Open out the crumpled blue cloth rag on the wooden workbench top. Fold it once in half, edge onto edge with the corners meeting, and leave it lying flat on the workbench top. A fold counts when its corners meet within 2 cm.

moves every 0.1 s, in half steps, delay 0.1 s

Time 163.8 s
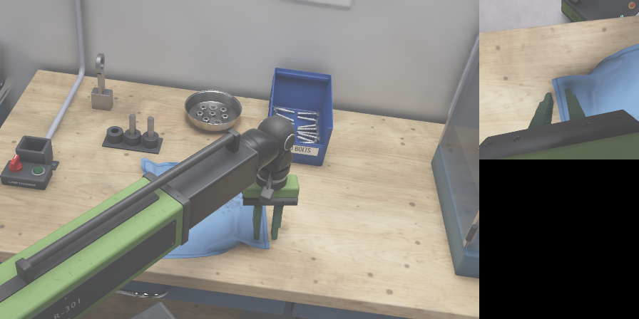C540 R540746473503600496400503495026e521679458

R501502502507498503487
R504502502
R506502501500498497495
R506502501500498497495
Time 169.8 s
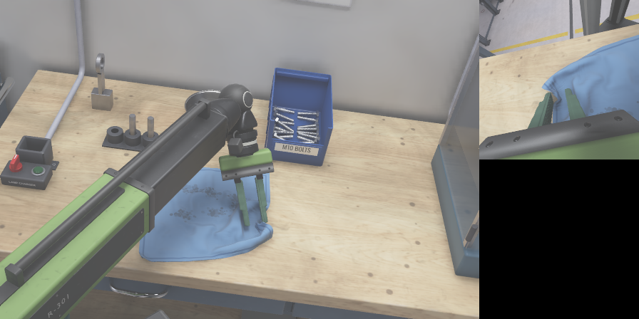C540 R535741478525581446403521487027e506688493

R500450500e501452502
R500466500e501468502
Re501486502
R500496500
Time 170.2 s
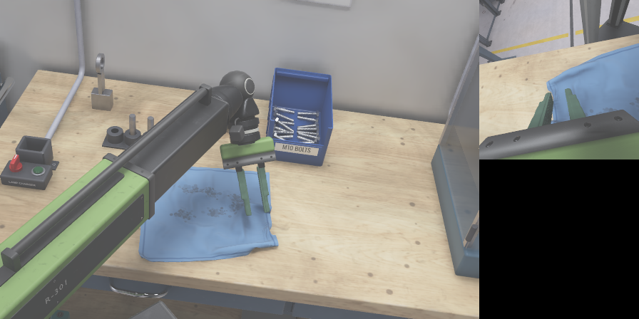C540 R535733478525581447403521487027e506680492

hold
hold
R508514497507496507500
R515528494518494512500
R523540491527492517500
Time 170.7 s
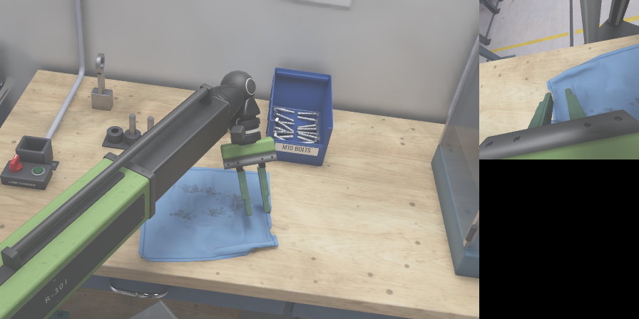C540 R535734478524582449403519486027e506679492

R523542491531492519500
R521542492534492520500
R519538492536492519500
R517532493536492519500
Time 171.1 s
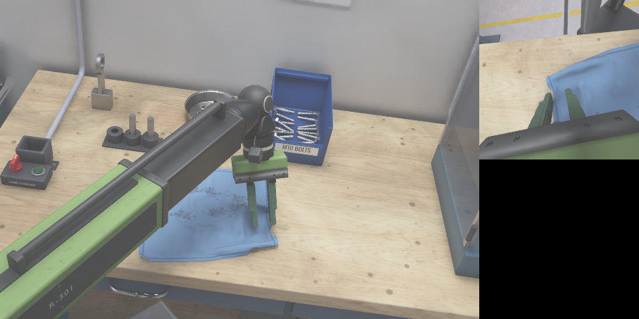C540 R539741477516592465402511484027e513679481

R513526493537494517500
R509520496537494517500
R508514497537496517500
R506508498532498514500
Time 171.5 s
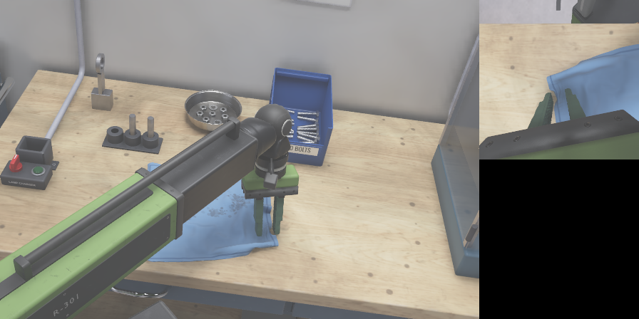C540 R541746476507599486402504482027e520679467

R504506499525500511492
hold
R504502499506498501489
hold
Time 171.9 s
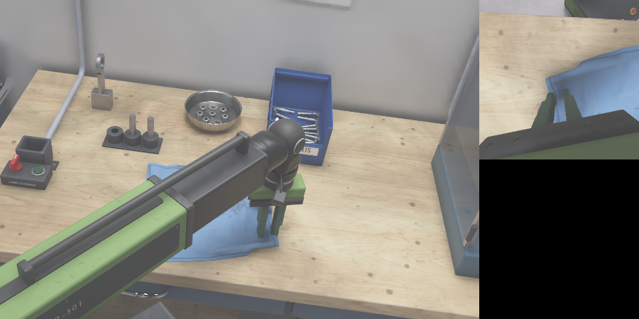C540 R541746475499600500402499482013e525679457

R506502501500496497495
R506502501499498496495
R507502503499498496500
hold
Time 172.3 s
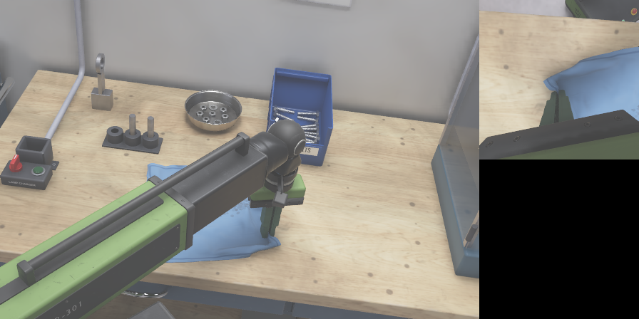C540 R541746475499600501402499480003e525679457

R507502503499498498500
hold
hold
hold
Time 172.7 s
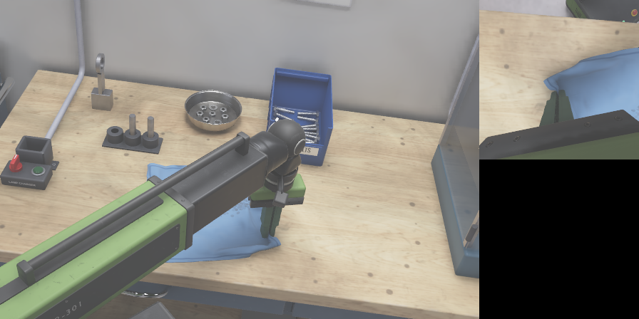C540 R541746475499600500402499479003e525679457

R504500502491502491500
R502500503481502484500
R498494504471504477500
R494488505463504473500
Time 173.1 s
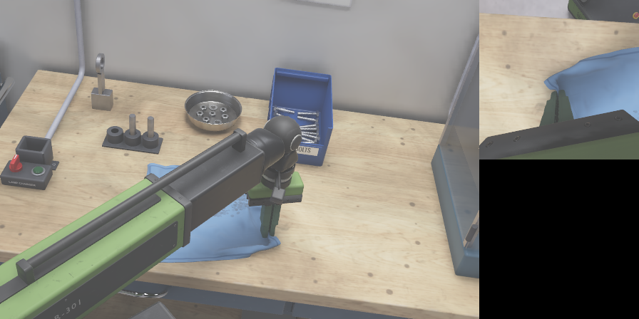C540 R541746475503600495402502480003e523679459

R489478505459506470500
R485468506458506469500
R484458505459506468500
R482452506459508468500
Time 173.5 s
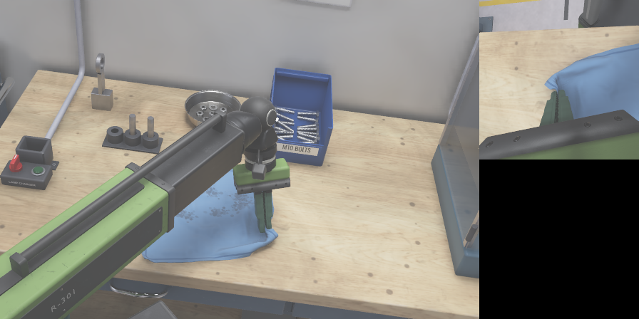C540 R540744476517595475403512481002e514679472

R477446506461508467500
R470440507464512467500
R455440510471516467500
R439450512481522467500
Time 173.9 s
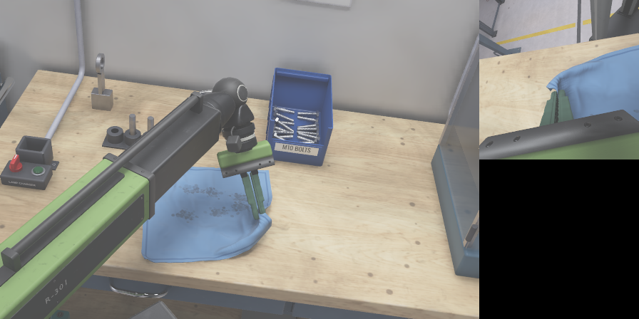C540 R535734477533581452406528482002e502680486

R428478513500526476500
R425508512518528487500
R435534510528526504500
R450546506528524519500
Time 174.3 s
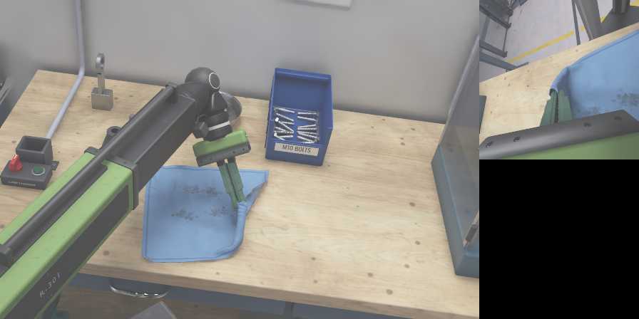C540 R524731479536577447409540496002e490680492

R466546505523522532500
R476540505518520539500
R484532505514518544500
R488526504514514544500
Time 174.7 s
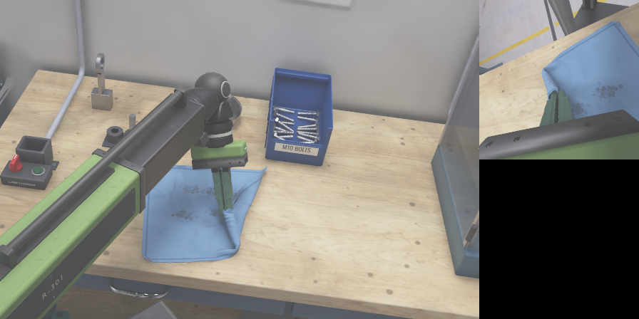C540 R518738480516588455404523512002e494679488

R491518501514510537500
R496512501513508525500
R497506500508504514500
R498502501505502506500
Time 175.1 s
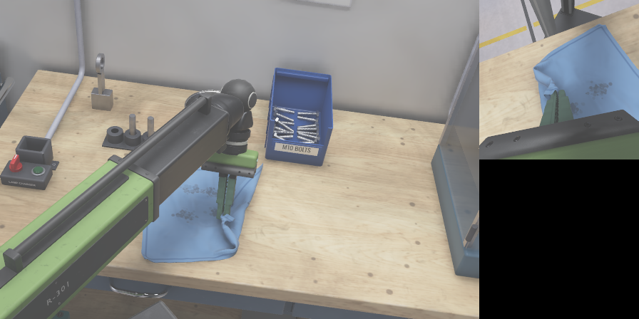C540 R516741480495592461402503519002e506680485

hold
hold
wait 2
R500498500500500500513
hold
